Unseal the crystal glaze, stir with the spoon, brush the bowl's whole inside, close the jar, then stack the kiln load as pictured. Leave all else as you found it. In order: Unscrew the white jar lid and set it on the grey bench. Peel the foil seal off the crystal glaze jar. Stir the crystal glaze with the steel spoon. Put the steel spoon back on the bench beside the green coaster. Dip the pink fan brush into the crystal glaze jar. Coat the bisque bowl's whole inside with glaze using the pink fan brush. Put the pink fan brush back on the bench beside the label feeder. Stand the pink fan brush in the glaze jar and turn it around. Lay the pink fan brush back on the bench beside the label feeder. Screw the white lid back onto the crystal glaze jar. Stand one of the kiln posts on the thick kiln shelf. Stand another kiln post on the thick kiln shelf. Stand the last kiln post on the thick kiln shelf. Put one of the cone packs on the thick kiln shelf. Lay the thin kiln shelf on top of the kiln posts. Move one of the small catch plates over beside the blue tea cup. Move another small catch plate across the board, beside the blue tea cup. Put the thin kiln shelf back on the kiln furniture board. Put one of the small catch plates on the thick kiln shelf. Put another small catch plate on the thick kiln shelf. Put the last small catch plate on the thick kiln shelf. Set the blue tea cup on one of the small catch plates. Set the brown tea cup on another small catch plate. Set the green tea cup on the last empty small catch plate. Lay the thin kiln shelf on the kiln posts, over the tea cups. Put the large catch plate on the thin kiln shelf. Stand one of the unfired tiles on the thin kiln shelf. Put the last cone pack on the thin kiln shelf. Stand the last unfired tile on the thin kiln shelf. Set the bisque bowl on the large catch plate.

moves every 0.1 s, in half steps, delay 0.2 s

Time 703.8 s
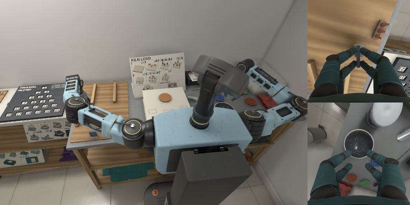C546 R625683443500600500438500578032t519476631i519524631m481524631r481476631e663642377 L389708438500600500405500469003t519508631i519489631m481490631r481509631e420638369

hold
hold
L537468498500508500500
L575440497500516500500e487470467
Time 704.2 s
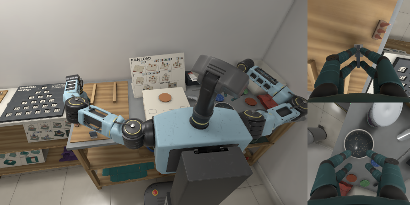C546 R625683443500600500438500578032t519476631i519524631m481524631r481476631e663642377 L389708438500600500405500469003t519508631i519489631m481490631r481509631e420638369

L609430495500526500500
L623440495500536500500
L630454496500542500500
L632464497499544499500
